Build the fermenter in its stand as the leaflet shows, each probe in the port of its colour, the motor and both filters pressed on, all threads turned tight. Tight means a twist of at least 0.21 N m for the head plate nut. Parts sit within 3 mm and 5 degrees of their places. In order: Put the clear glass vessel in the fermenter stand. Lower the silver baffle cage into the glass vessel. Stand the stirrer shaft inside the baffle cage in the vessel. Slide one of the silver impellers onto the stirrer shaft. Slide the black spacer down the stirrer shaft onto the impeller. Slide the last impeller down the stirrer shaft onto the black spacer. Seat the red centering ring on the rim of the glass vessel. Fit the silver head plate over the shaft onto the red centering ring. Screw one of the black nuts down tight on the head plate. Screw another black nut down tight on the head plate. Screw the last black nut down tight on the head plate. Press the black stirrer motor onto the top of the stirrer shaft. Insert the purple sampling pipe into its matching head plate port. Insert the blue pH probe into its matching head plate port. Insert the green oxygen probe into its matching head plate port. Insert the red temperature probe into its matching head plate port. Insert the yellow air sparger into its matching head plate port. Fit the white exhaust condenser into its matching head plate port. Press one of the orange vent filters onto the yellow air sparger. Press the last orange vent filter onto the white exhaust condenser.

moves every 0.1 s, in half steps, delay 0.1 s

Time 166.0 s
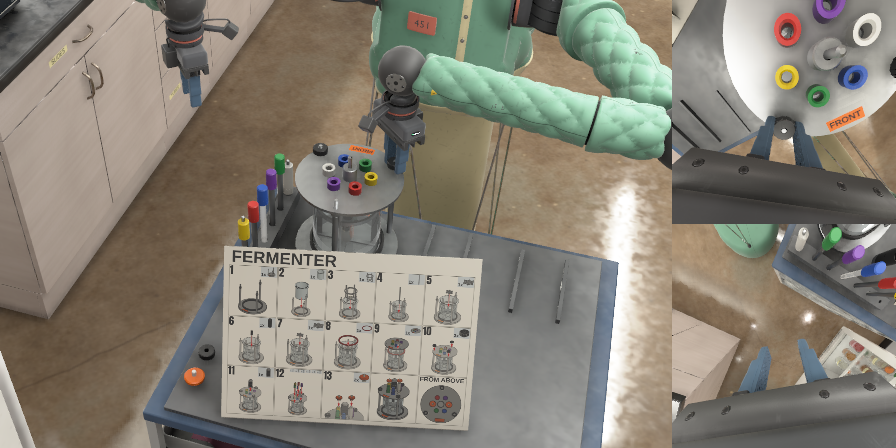C543 R432754612500600500541500409039e373727720 L531774586500600500469500595026e652727553

L502498499500558500500
L502496499500520500500
hold
L503498503501492502500
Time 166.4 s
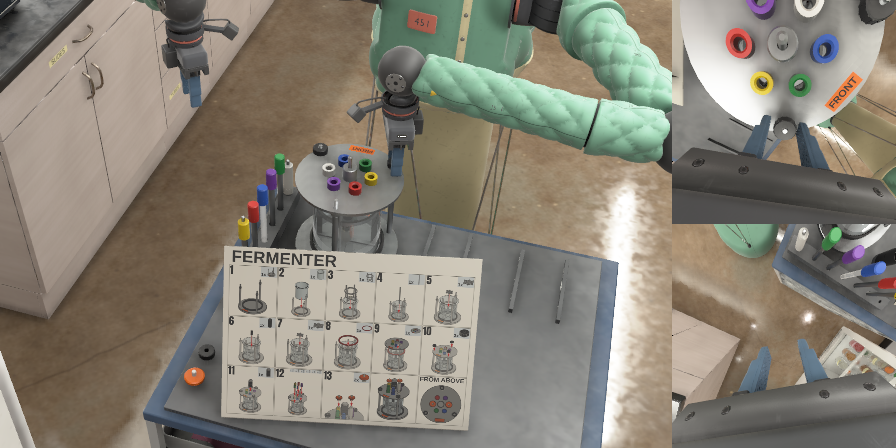C543 R431754612500600500541500409039e373727720 L530774586500600500495500600037e651728553

L503498503500456500500
L503496503500418500500e494492500
L503496503500400500500
L502498501500398500500e498486501
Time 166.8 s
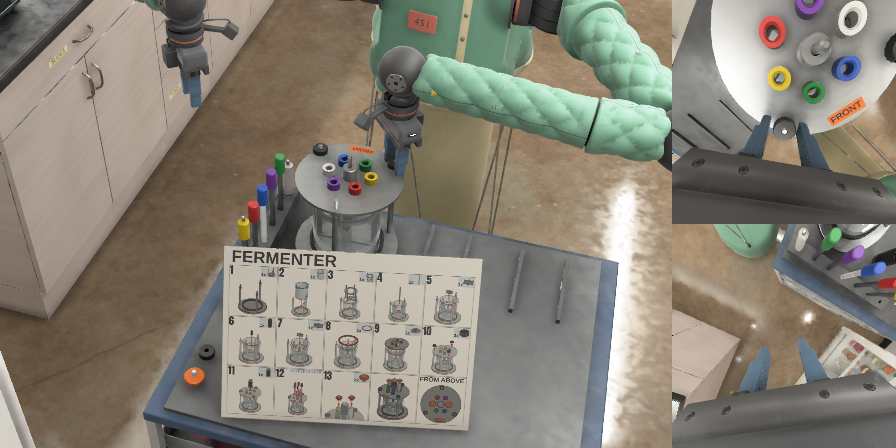C543 R432754612500600500541500409039e373727720 L530774586500600500455500589037e652727553

L502498501500394500500
L502496501500398500500
L502496501500398500500
L502498501500396500500e496484501
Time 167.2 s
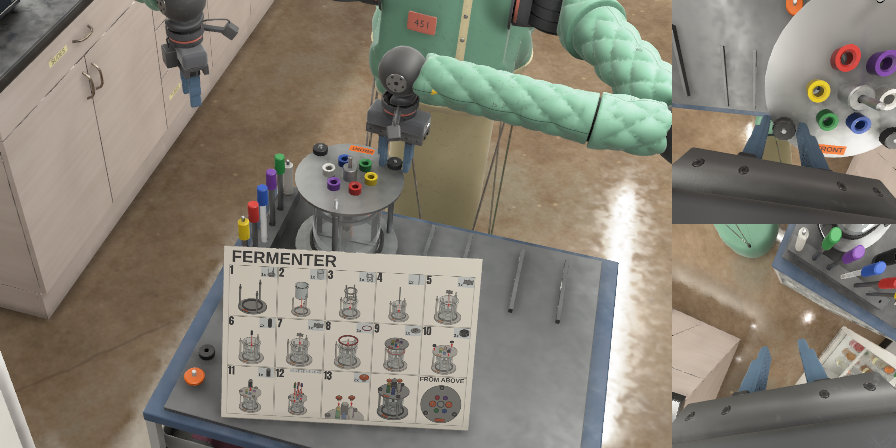C543 R431754612500600500541500409039e373727720 L530774586500600500405500530037e652724553

L503498503500398500500
L503496503500396500500
L502496501500396500500
L502498501500396500500e492490500
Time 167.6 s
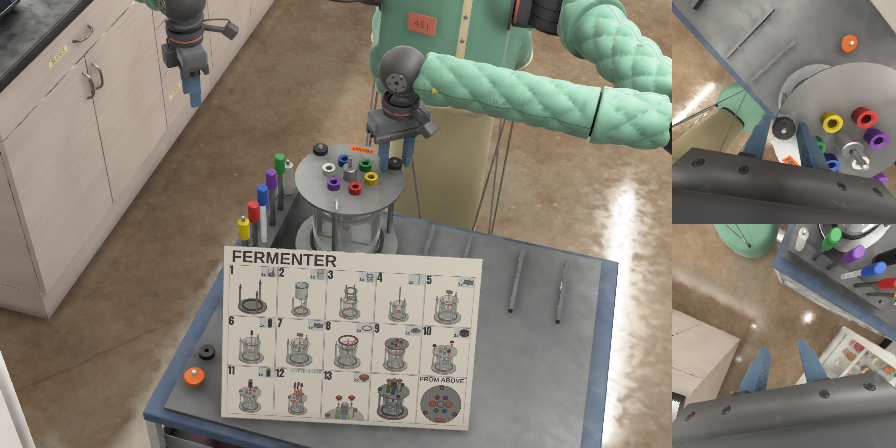C543 R431754612500600500541500409039e373727720 L530773586500600500416500446037e653720554

L502498501500398500500
L502498501500396500500e494482502
L502498501500396500500
L503496503500398500500
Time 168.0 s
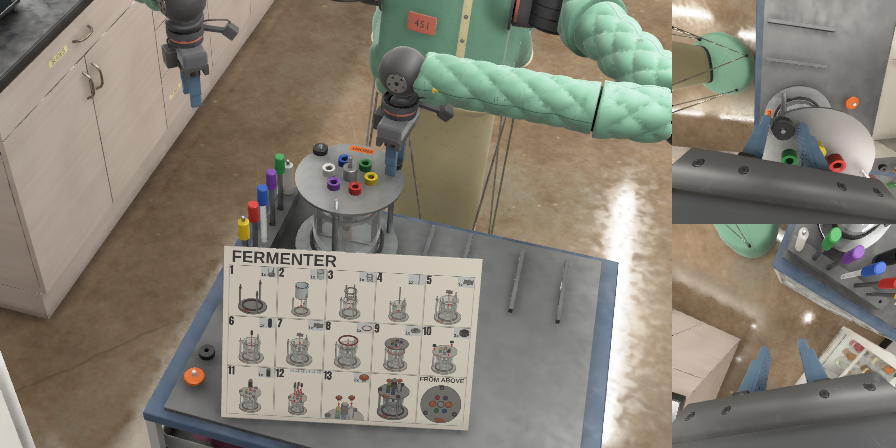C543 R432754612500600500541500409039e373727720 L530774586500600500469500405037e653716554

L503496503500396500500
L502496501500396500500e496482501
L502498501500398500500
L502498501500396500500
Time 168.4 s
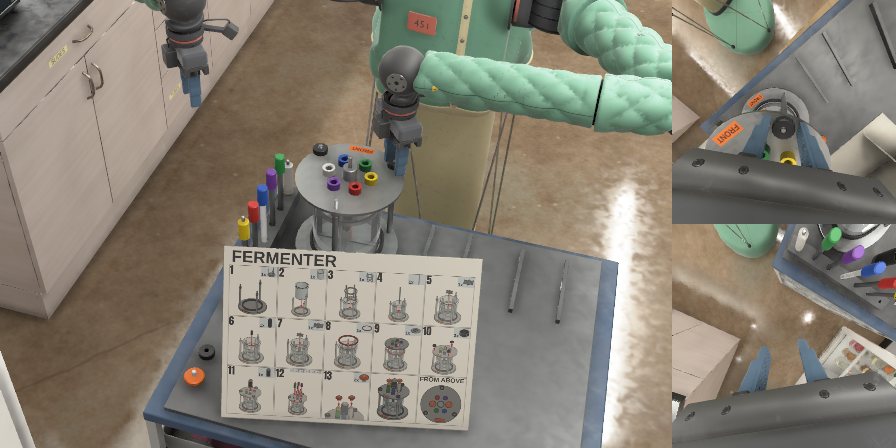C543 R432754612500600500541500409039e373727720 L530774586500600500545500411037e653712555

L502498501500396500500e494484502
L502496501500394500500
L503496503500396500500
L503498503500398500500e494486502
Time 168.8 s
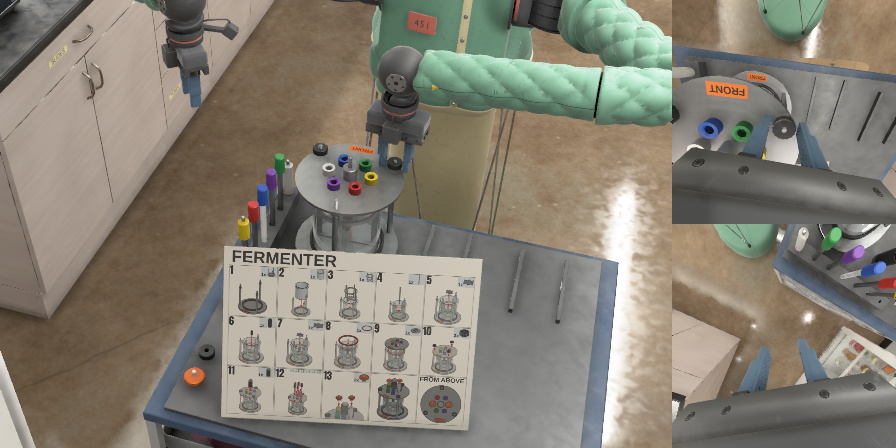C543 R431754612500600500541500409039e373727720 L530774586500600500598500479037e652707556

L504498501500398500500
L504496501500396500500
L502496501498396501500e492482502
L502498501498404501500
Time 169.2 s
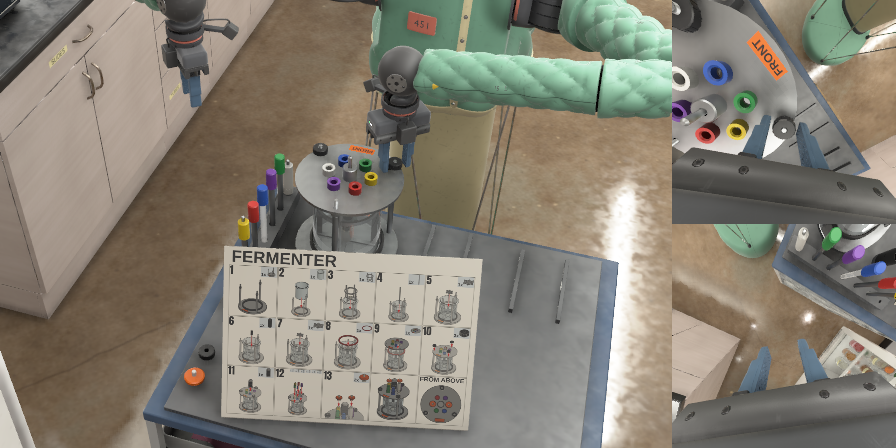C543 R432754612500600500541500409039e373727720 L530774586500600500589499545037e652704557

L502498501501440502500
L502498501501482502500
hold
L502496501500500500463
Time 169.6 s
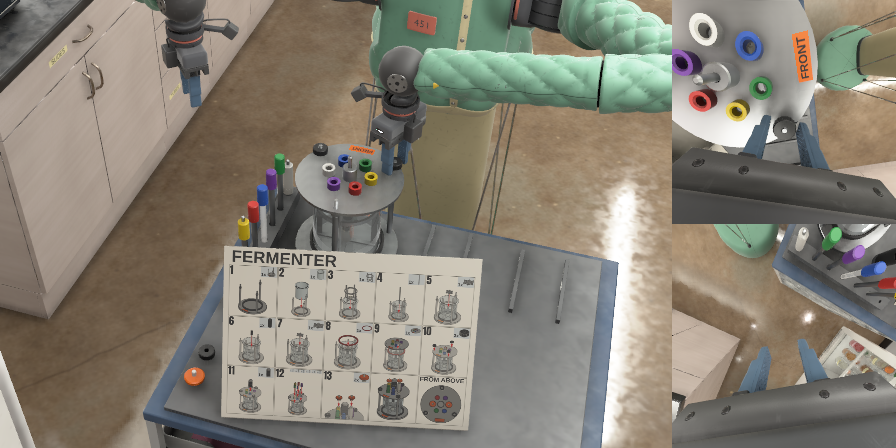C543 R432754612500600500541500409039e373727720 L530774586500600500567500574037e652701557

hold
hold
L503498503
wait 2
L501498502500544500500e493510496
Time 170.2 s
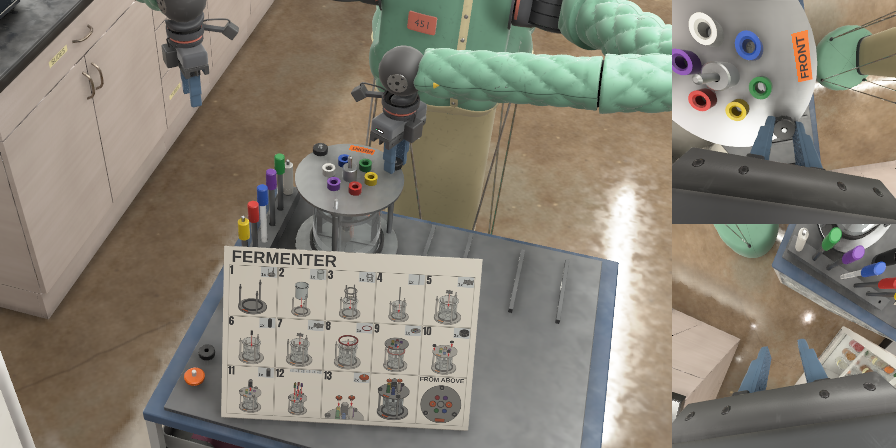C543 R432754612500600500541500409039e373727720 L531774586500600500567500574026e652701557

L501498502500588500500
L502498501500604500500
L502498501500604500500e496528491
L502498501500604500500
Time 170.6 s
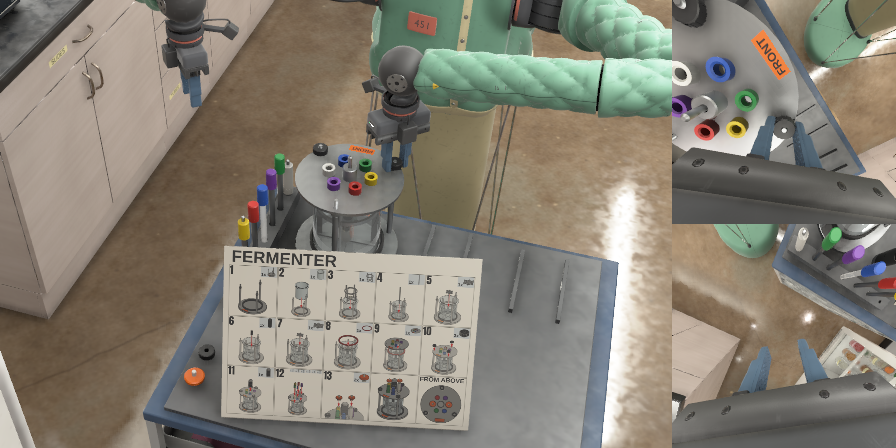C543 R431754612500600500541500409039e373727720 L530774586500600500598500522026e652705556

L502498501500602500500e496524493
L502498501500604500500
L502498501500604500500
L502498501500602500500e494526493
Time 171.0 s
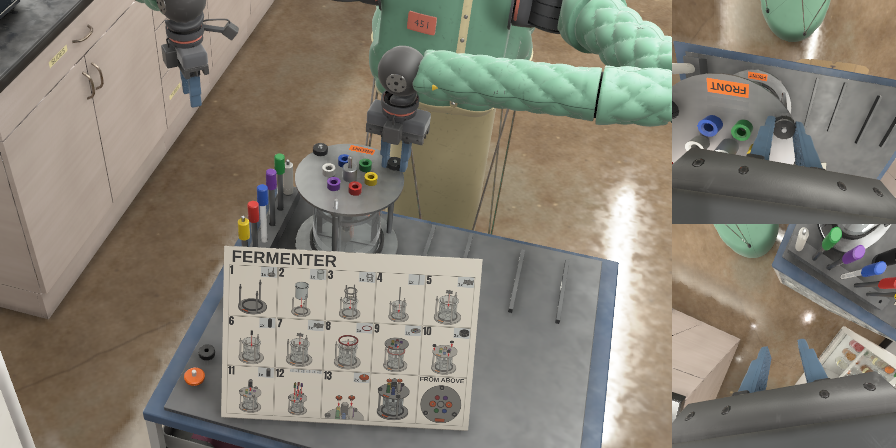C543 R431754612500600500541500409039e373727720 L530774586500600500584500446026e652710555

L502498501500602500500
L504498501500602500500e497522495
L504498501501602502500
L504498501500602500500
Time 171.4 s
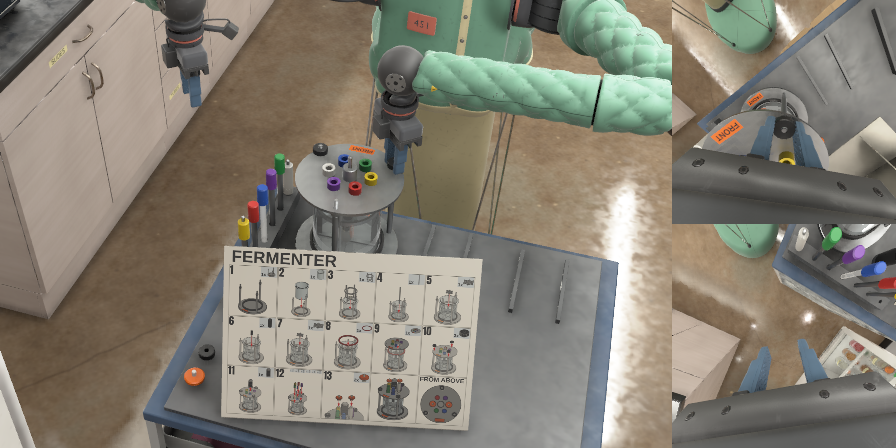C543 R431754612500600500541500409039e373727720 L530774586500600500531500405026e652713555

L504498501500602500500e495520495
L504498501500604500500
L504498501500604500500
L504498499500604500500e493520496
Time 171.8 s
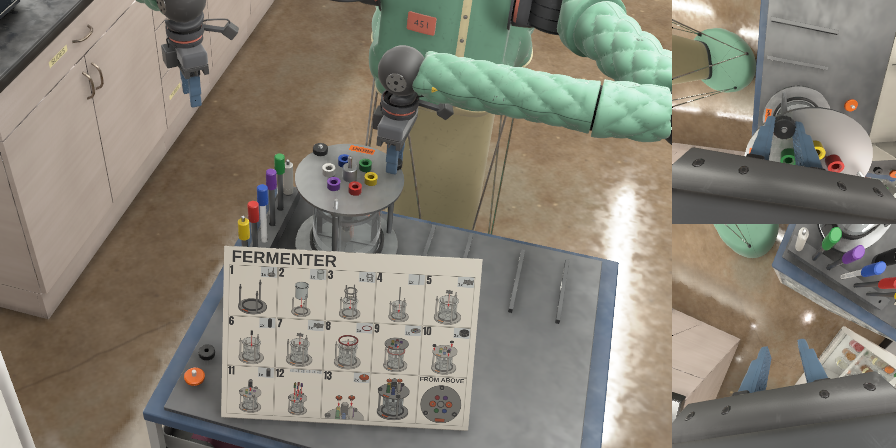C543 R431754612500600500541500409039e373727720 L530774586500600500456500410026e653717554

L504498499500602500500
L504498499500602500500
L504498499500602500500e491520496
L504498499500602500500
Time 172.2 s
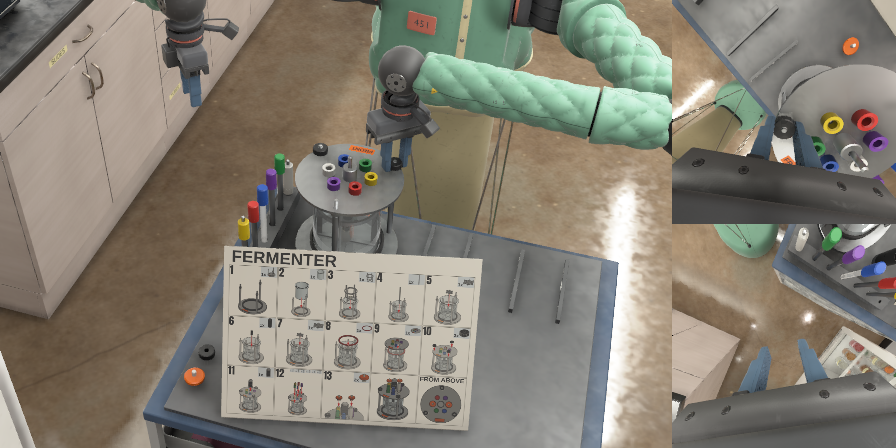C543 R432754612500600500541500409039e373727720 L530774586500600500405500469026e652721554

L504498499500604500500e495514497
L502498499498602501500
L502498499500602500500
L502500499500602500500e491518496
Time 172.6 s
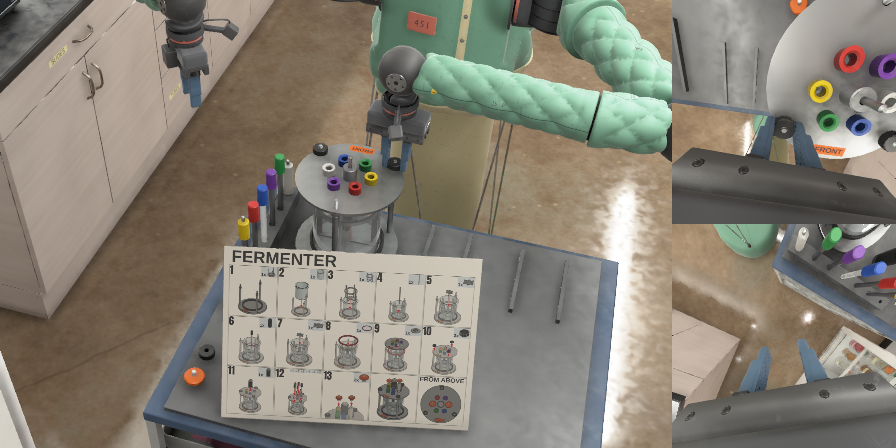C543 R432754612500600500541500409039e373727720 L530774586500600500411500545026e652724553

L502500499499604502500
L502500499501604502500
L502498499500596500511e491518498
L502498499500560500500
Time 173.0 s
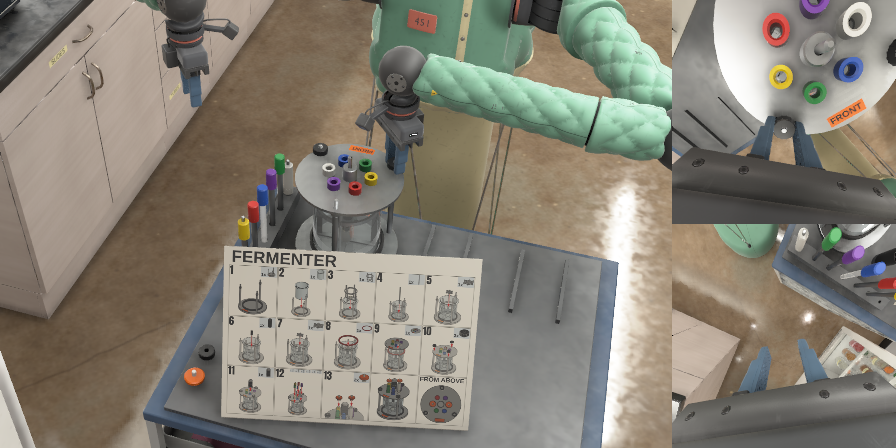C543 R432754612500600500541500409039e373727720 L531774586500600500477500597026e652728553

hold
hold
L503498503500492500500
L503496503500456500500
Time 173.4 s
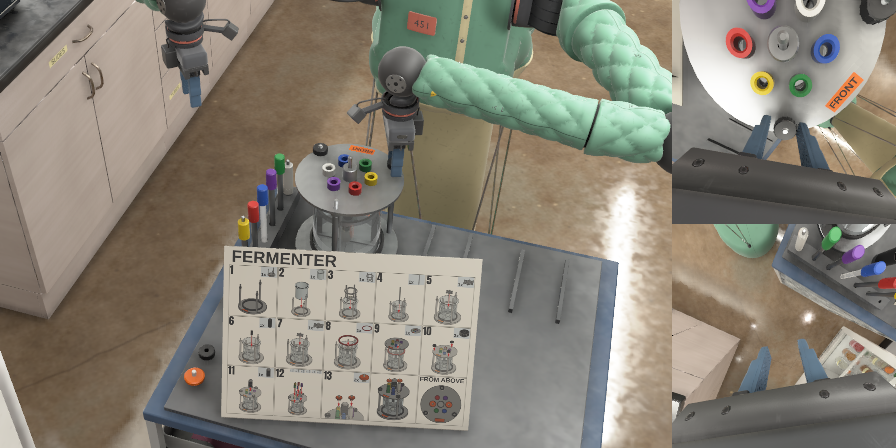C543 R431754612500600500541500409039e373727720 L530774586500600500495500600037e652728553

L503496503500418500500e494492500
L502498501500400500500
L502498501501396502500e496492501
L502498501499398502500
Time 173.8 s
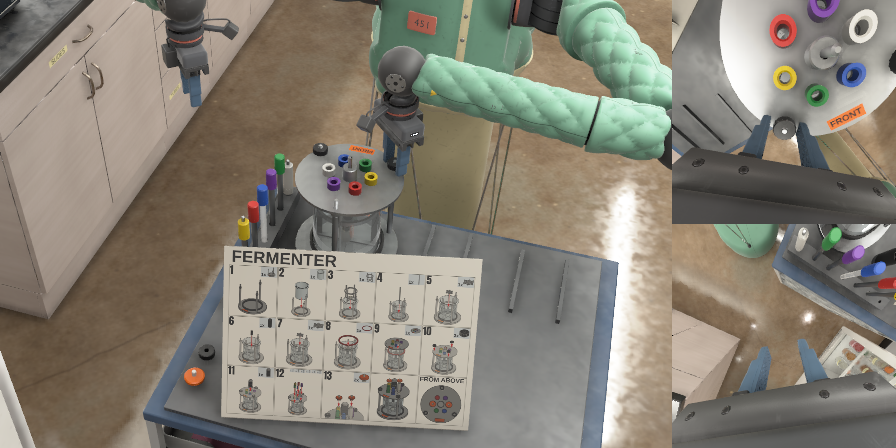C543 R432754612500600500541500409039e373727720 L530774586500600500438500579037e652726553

L502496501500396500500e496486501
L503498503500398500500
L503496503500398500500
L502496501500398500500
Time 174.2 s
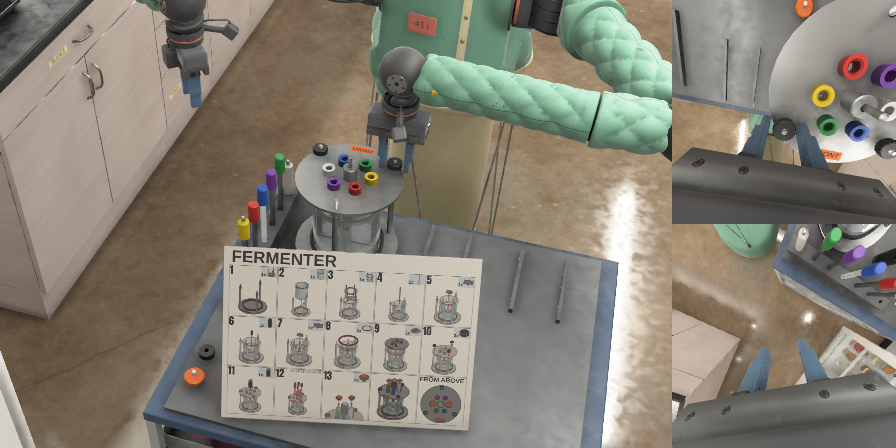C543 R431754612500600500541500409039e373728720 L530774586500600500401500512037e652722554

L502498501500396500500e494486500
L502498501500396500500
L502496501500396500500
L503498503500396500500e494492500
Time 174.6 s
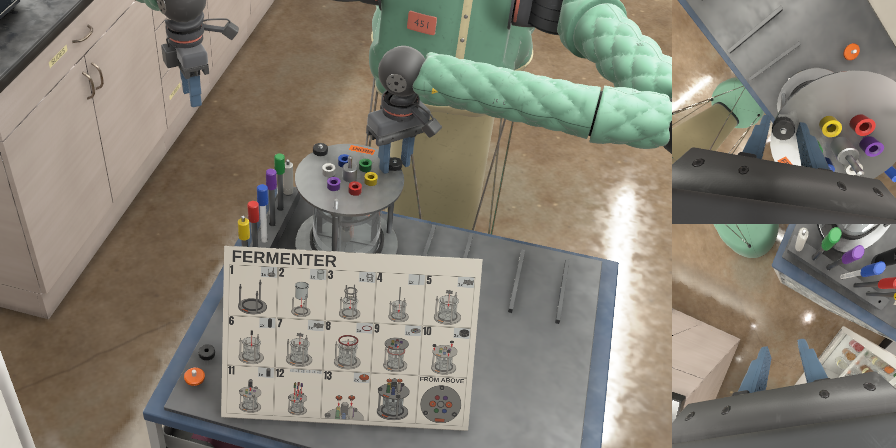C543 R432754612500600500541500409039e373727720 L530774586500600500416500446037e652719554

L502498501500396500500
L502498501500396500500e494484502
L502498501500398500500
L502496501500398500500
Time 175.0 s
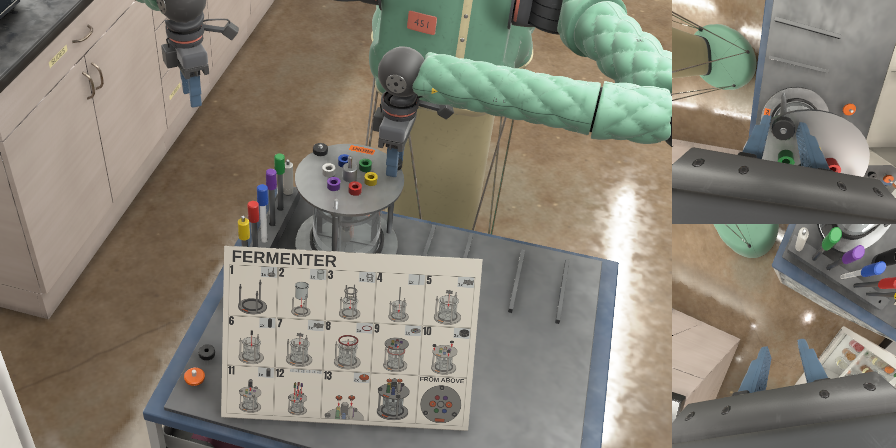C543 R432754612500600500541500409039e373727720 L530774586500600500479500402037e652716554

L503496503501396502500e494488502
L503496503500396500500
L502496501500398500500e494482502
L502498501500396500500
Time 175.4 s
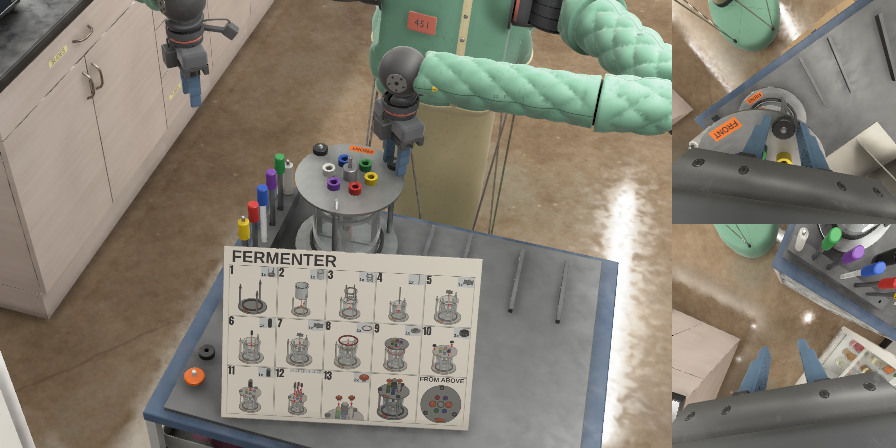C543 R432754612500600500541500409039e373727720 L530774586500600500554500416037e652712555

L502498501500396500500
L502498501500396500500e494484502
L502496501500398500500
L503496503498398501500
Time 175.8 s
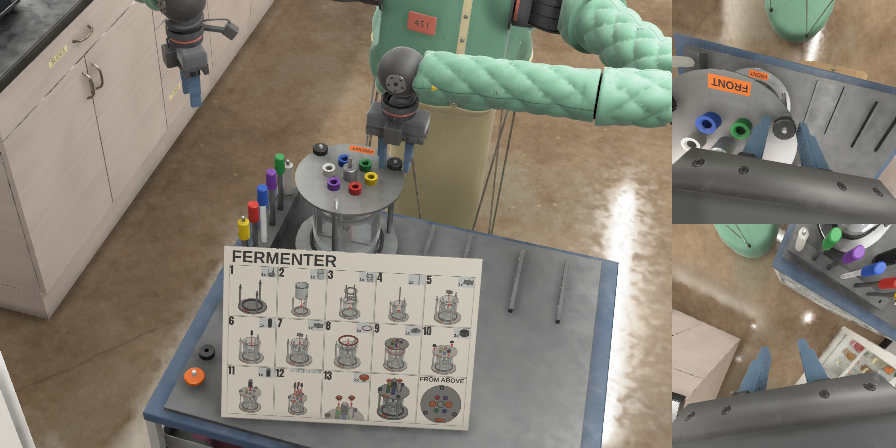C543 R431754612500600500541500409039e373727720 L530774586500600500598500479037e652707556

L505498503498398501500e497482503
L504498501501398502500
L502496501501404502500
L502498501500438500500
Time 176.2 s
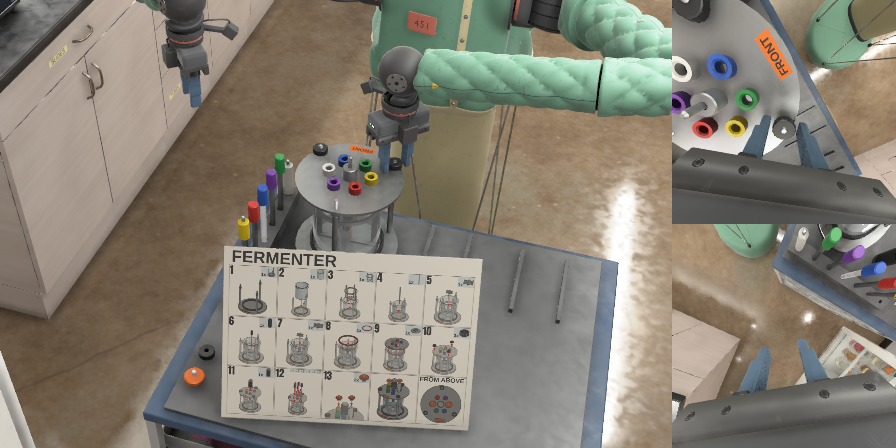C543 R431754612500600500541500409039e373727720 L530774586500600500579500562037e652702557

hold
hold
L502496501500500500463e493500498
Le493500498
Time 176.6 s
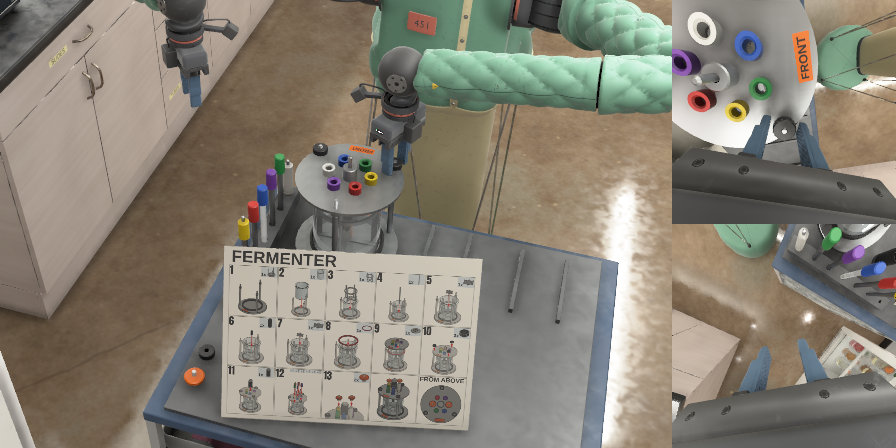C543 R431754612500600500541500409039e373727720 L530774586500600500567500574037e652701557

hold
hold
hold
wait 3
L502498501501544502500
